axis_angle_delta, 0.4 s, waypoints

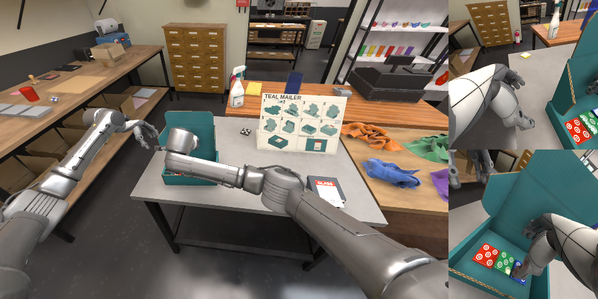R 689 189 110, 8 0 -100, 100 3 8, 83, tips 11 1 134, 25 100 135, 7 101 135, -11 101 132. L 758 380 135, -5 -48 -88, -100 -3 7, 83, tips 11 -2 133, 25 -101 135, 6 -101 135, -11 -101 132. Base. Head 3 42. Camera 141 8 664, 73 4 -68, 5 -100 0

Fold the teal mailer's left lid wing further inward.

right position: 0.3 0.0 -8.0; rotation: 0.04 1.00 0.03 3.1; gripper: 8.3; thumb: 0.0 0.0 0.0; index: 0.0 0.0 0.0; middle: 0.0 0.0 0.0; ring: 0.0 0.0 0.0
left position: 3.8 -1.9 0.0; rotation: 0.66 -0.63 0.41 0.6; gripper: 8.3; thumb: 0.0 0.0 0.0; index: 0.0 0.0 0.0; middle: 0.0 0.0 0.0; ring: 0.0 0.0 0.0
base: 0.0 0.0 0.0
